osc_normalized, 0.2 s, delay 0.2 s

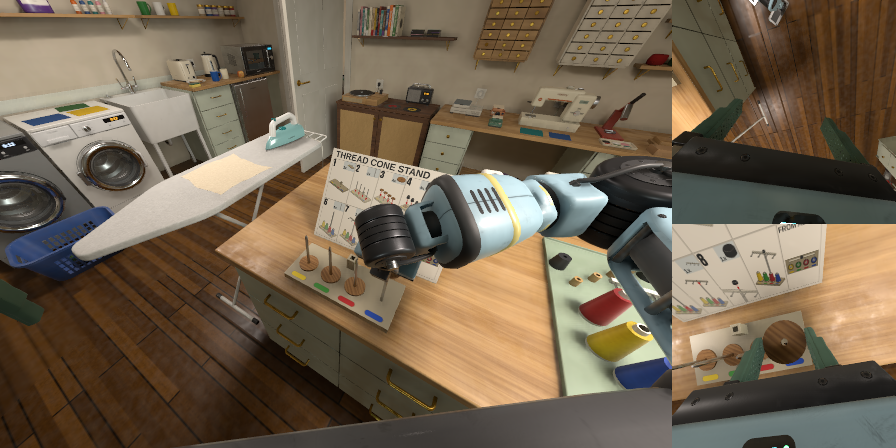R 438 -157 167, 40 -30 -86, -60 -80 1, 56. L 280 396 311, 0 0 -100, -43 90 0, 110. Base. Camera 146 -8 566, 74 -7 -67, -10 -100 0

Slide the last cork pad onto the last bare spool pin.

[-0.019, 0.011, -0.057, 0.000, 0.000, 0.000, 0.16, 0.000, 0.000, 0.000, 0.000, 0.000, 0.000, -1.00, 0.000, 0.000, 0.000]
